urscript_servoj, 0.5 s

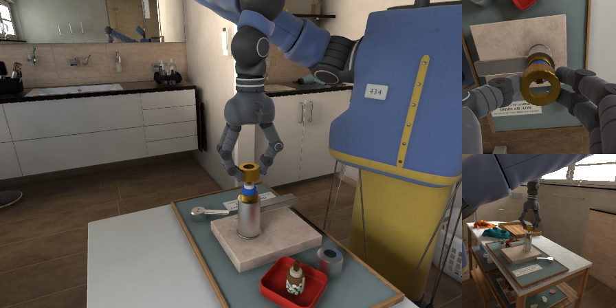R joints 126 36 -116 126 -70 21 -152, 605 -153 959, -1 0 -100, 86 -51 -1, 38, tips 0 -31 175, 15 29 178, -15 29 178. Torso joints 566. Camera 1078 258 1231, -66 -66 -35, -70 71 -1
servoj([2.2002, 0.6360, -2.0307, 2.2047, -1.2292, 0.3692, -2.6611])
rq_move(192)
set_thumb([0.000, -0.031, 0.175])
set_index([0.015, 0.029, 0.178])
set_middle([-0.015, 0.029, 0.178])
set_torso([0.566])

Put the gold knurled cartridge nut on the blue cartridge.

servoj([2.1542, 0.6294, -2.0590, 2.2130, -1.1978, 0.3037, -2.6512])
rq_move(217)
set_thumb([0.000, 0.000, 0.163])
set_index([0.015, 0.003, 0.169])
set_middle([-0.015, 0.003, 0.169])
